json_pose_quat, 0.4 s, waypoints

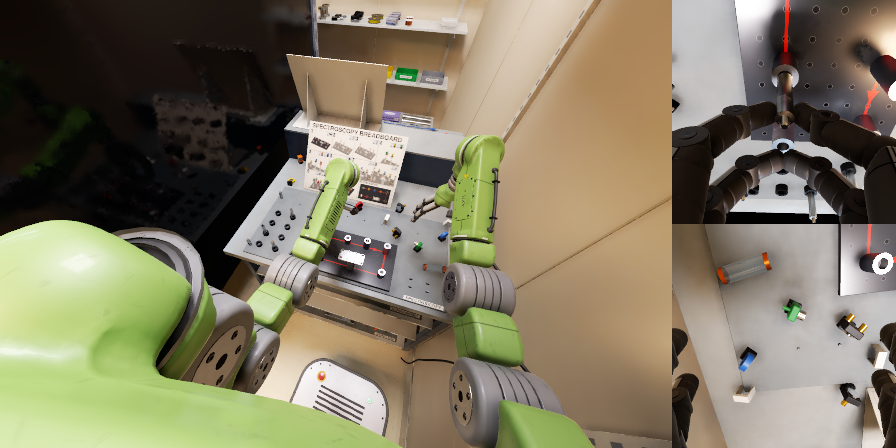R 631 -101 203, 0 0 -100, 0 100 0, 126, tips 18 -74 147, 18 74 147, -18 74 147, -18 -74 147. L 552 263 113, -1 25 -97, -100 -9 -1, 7, tips 18 12 146, 18 -12 146, -18 -6 143, -18 6 143. Base. Camera 104 30 763, 56 24 -80, 39 -92 0
{"right": {"position": [0.631, -0.101, 0.203], "rotation": [0.001, 0.000, -1.000, 0.000], "gripper": 0.126, "thumb": [0.018, -0.074, 0.147], "index": [0.018, 0.074, 0.147], "middle": [-0.018, 0.074, 0.147], "ring": [-0.018, -0.074, 0.147]}, "left": {"position": [0.552, 0.263, 0.113], "rotation": [0.089, -0.731, 0.670, 0.091], "gripper": 0.007, "thumb": [0.018, 0.012, 0.146], "index": [0.018, -0.012, 0.146], "middle": [-0.018, -0.006, 0.143], "ring": [-0.018, 0.006, 0.143]}, "base": [0.000, 0.000, 0.000]}

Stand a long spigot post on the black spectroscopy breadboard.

{"right": {"rotation": [0.000, 0.000, -1.000, 0.000]}, "left": {"position": [0.552, 0.264, 0.104], "rotation": [0.085, -0.731, 0.671, 0.093], "gripper": 0.000, "thumb": [0.018, 0.001, 0.141], "index": [0.018, 0.003, 0.140], "middle": [-0.018, 0.004, 0.139], "ring": [-0.018, -0.004, 0.139]}}
